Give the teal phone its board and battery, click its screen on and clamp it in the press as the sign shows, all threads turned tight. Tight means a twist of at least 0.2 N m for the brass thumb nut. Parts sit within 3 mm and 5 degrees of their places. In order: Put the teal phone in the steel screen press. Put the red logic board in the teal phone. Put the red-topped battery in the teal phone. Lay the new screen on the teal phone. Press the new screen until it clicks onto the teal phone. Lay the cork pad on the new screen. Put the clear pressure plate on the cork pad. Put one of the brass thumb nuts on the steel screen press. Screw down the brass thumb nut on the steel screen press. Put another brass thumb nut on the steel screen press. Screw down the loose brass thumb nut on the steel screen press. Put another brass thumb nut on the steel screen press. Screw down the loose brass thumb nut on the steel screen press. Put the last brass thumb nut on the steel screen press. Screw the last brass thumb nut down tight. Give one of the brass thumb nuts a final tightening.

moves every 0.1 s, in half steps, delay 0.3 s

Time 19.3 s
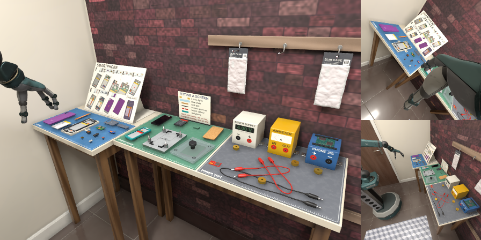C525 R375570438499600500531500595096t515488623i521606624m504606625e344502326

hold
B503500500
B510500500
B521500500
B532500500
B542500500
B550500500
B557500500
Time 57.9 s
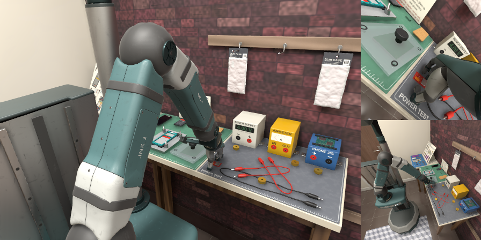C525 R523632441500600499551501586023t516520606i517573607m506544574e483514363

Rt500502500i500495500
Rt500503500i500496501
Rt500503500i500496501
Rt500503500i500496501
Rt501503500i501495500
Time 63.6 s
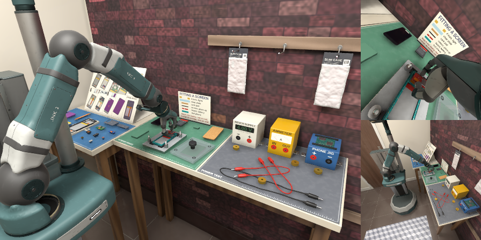C525 R479624493499600499557502582011t517528607i518565608m506544565e426518410

R500504500
hold
hold
Rt500502499i500497499m500501500
Rt500501500i500499500m500501500
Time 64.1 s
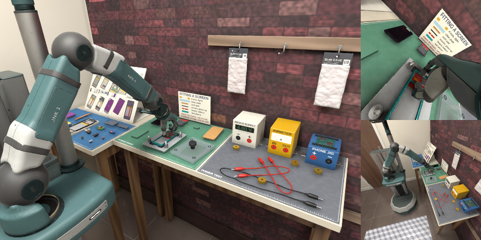C525 R479627493499600499557501582011t517528607i518564607m506544565e427519411

Rt500499500i500501500m500499500
Rt500496501i500503500m500499500
Rt500494500i500506500
Rt499493501i499507500m500500504
Rt499495500i498507500m500500506
Ri498505501m500500506
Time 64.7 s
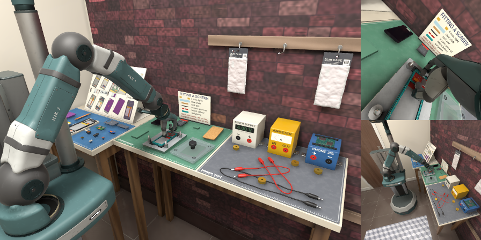C525 R479627494499600499557501582012t517527607i518565607m506543565e427519411

Rt500500499m500500505
R500494500t500502500m500500504
R500486500t501505500i500498502
R500486500i500496501
Rt501504500i501495500
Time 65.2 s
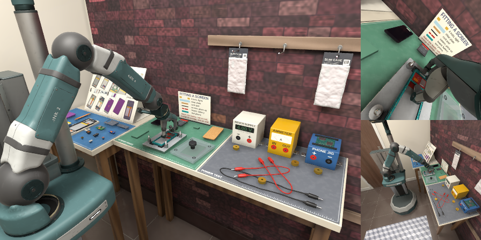C525 R479627493499600499557501582022t517521607i517572607m506543572e427519411

Rt500502500i501494500
Ri501494500
Rt500501500i501494500
Rt500502500i500494500
Rt500503500i500494500
